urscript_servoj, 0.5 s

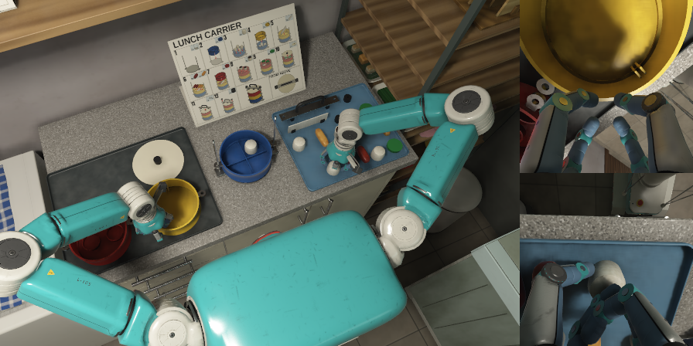R joints 106 80 -121 127 100 -55 9, 345 -314 33, -6 6 -100, 68 73 1, 41, tips 0 -26 123, -17 0 79, 0 28 126, 11 0 102. L joints 121 72 -125 133 -78 55 -19, 339 262 83, 1 -1 -100, 3 -100 1, 28, tips 0 21 123, 21 0 122, 0 -21 123, -20 0 123. Torso joints 467. Base. Camera -93 126 1156, 40 -17 -90, -38 -93 0
servoj([1.8491, 1.3960, -2.1185, 2.2115, 1.7404, -0.9627, 0.1487]) # right
rq_move(172) # right
set_thumb([0.000, -0.026, 0.123]) # right
set_index([-0.017, 0.000, 0.079]) # right
set_middle([0.000, 0.028, 0.126]) # right
set_ring([0.011, 0.000, 0.102]) # right
servoj([2.1110, 1.2600, -2.1850, 2.3149, -1.3560, 0.9512, -0.3336]) # left
rq_move(198) # left
set_thumb([0.000, 0.021, 0.123]) # left
set_index([0.021, 0.000, 0.122]) # left
set_middle([0.000, -0.021, 0.123]) # left
set_ring([-0.020, 0.000, 0.123]) # left
set_torso([0.467])
set_base([0.000, 0.000, 0.0000])

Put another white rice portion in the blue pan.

servoj([1.8710, 1.4115, -2.1055, 2.2186, 1.7644, -0.9902, 0.1411]) # right
rq_move(207) # right
set_middle([0.000, 0.022, 0.125]) # right
set_ring([0.014, 0.000, 0.098]) # right
servoj([2.1113, 1.2611, -2.1853, 2.3159, -1.3567, 0.9512, -0.3334]) # left
set_index([0.021, 0.000, 0.123]) # left
set_middle([0.000, -0.022, 0.123]) # left
set_ring([-0.021, 0.000, 0.123]) # left
